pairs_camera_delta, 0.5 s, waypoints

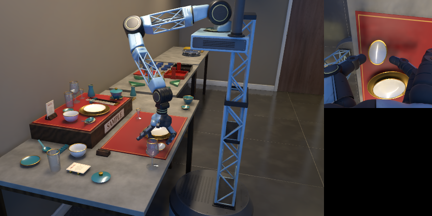R -9 189 1635, -5 93 37, -97 -13 22, 60, tips 0 -43 167, 30 123 159, 0 40 169, -30 123 159. Base. Camera 826, 2 -93 -37

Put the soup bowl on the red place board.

position x=+0 y=-4 z=-1 rotation rx=+0.1 ry=+0.0 rz=-0.1 grip=-1 thumb thumb_x=+0 thumb_y=+0 thumb_z=+0 index index_x=+0 index_y=+2 index_z=-2 middle middle_x=+0 middle_y=+0 middle_z=+0 ring ring_x=+0 ring_y=+3 ring_z=-2
